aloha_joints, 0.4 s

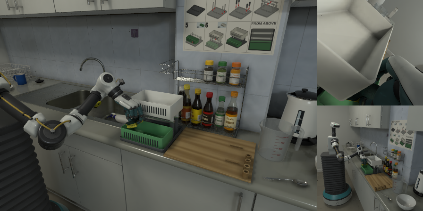R joints 19 47 102 3 -104 70, 436 -568 952, 3 -13 -99, 23 -96 14, 29, tips 15 20 125, 24 64 126, 7 65 126, -10 41 65, -21 39 58. Torso joints 309. Base. Camera -198 -1136 1376, 76 52 -38, 56 -83 -1
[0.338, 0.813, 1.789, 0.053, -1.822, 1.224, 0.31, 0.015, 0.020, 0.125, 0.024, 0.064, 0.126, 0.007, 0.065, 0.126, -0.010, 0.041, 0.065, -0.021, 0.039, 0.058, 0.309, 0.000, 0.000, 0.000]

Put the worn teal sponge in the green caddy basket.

[0.325, 0.758, 1.655, 0.002, -1.688, 1.265, 0.15, 0.016, 0.026, 0.124, 0.023, 0.060, 0.125, 0.006, 0.062, 0.125, -0.010, 0.041, 0.064, -0.021, 0.039, 0.059, 0.309, 0.000, 0.000, 0.000]
